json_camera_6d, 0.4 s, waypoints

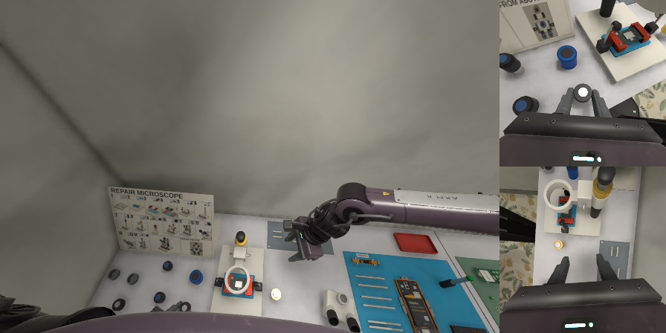R 133 268 591, -33 65 68, -7 -74 67, 52. L -230 493 621, 36 13 92, 82 42 -38, 35. Base. Head 5 48. Camera 837, 0 -67 -74
{"right": {"position": [0.133, 0.268, 0.591], "rotation": [-0.940, -0.174, -0.292, -0.071, -0.740, 0.669], "gripper": 0.052}, "left": {"position": [-0.230, 0.493, 0.621], "rotation": [0.439, -0.897, -0.050, 0.823, 0.423, -0.379], "gripper": 0.035}, "base": [0.000, 0.000, 0.000], "head": [0.088, 0.831]}

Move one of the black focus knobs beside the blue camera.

{"right": {"position": [0.174, 0.282, 0.587], "rotation": [-0.936, -0.288, -0.200, 0.085, -0.739, 0.668], "gripper": 0.052}, "left": {"position": [-0.227, 0.502, 0.632], "rotation": [0.445, -0.894, -0.054, 0.816, 0.429, -0.388], "gripper": 0.000}, "base": [0.000, 0.000, 0.000], "head": [0.088, 0.831]}
